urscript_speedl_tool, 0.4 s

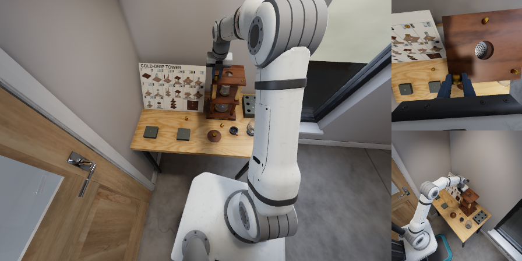R 106 512 638, 1 99 12, 100 0 -8, 22. Camera 844, 0 86 52, 100 0 0

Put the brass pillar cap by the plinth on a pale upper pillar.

speedl(in_tool([0.000, 0.000, 0.013, 0.00, 0.00, 0.00]), a=5)
rq_move(214)
